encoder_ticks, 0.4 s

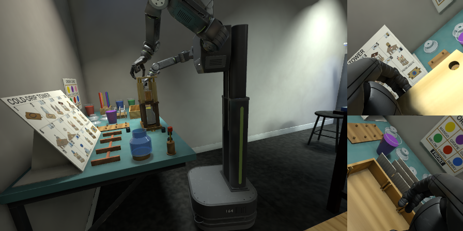R joints 107 79 -123 102 98 -37 -13, 504 -375 953, 0 0 -100, 87 49 0, 33, tips 13 17 104, 20 62 105, 6 62 105, -8 34 55, -18 33 50. L joints 128 21 -126 119 74 -68 116, 488 65 1048, 1 -1 -100, -96 -28 -1, 31, tips 14 -16 104, 19 -60 105, 6 -60 105, -8 -36 47, -18 -35 42. Torso joints 743. Base. Camera 315 1023 1032, -1 -97 -24, -100 3 -7
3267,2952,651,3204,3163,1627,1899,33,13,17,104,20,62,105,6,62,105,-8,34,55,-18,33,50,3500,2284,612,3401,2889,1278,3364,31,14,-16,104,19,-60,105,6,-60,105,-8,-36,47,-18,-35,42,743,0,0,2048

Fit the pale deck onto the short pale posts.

3267,2952,651,3204,3163,1627,1899,33,13,16,105,20,62,105,6,62,105,-8,34,55,-18,33,49,3496,2284,611,3402,2883,1282,3363,17,16,-39,98,19,-48,102,4,-50,101,-9,-35,47,-18,-35,42,743,0,0,2048
